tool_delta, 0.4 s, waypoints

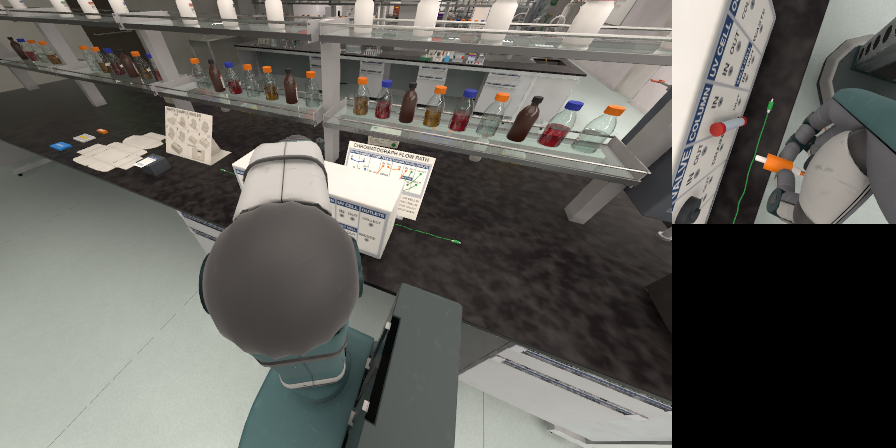R -101 433 540, -44 56 70, 50 80 -32, 0, tips 14 37 105, 18 58 107, 6 46 63. Base. Head -66 46. Camera 1595, 0 72 70, 100 0 0

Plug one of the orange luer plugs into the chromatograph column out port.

R488620583507508498500t505517490i504485490m500500500 B500500500 E501500
